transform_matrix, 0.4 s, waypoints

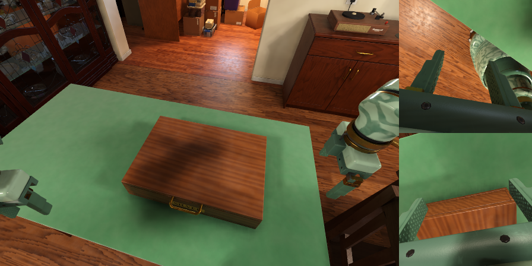R 330 -349 229, 1 0 -100, -93 36 0, 110. L 300 333 242, 0 0 -100, 0 -100 0, 56. Base. Head -6 49. Camera 127 -8 642, 66 -6 -75, -10 -100 0
right matrix: -0.362 -0.932 0.006 0.330 -0.932 0.362 0.004 -0.349 -0.006 -0.004 -1.000 0.229; gripper: 0.110
left matrix: 1.000 -0.001 0.005 0.300 -0.001 -1.000 0.001 0.333 0.005 -0.001 -1.000 0.242; gripper: 0.056
base: 0.000 0.000 0.000
head: -0.098 0.850

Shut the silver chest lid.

done
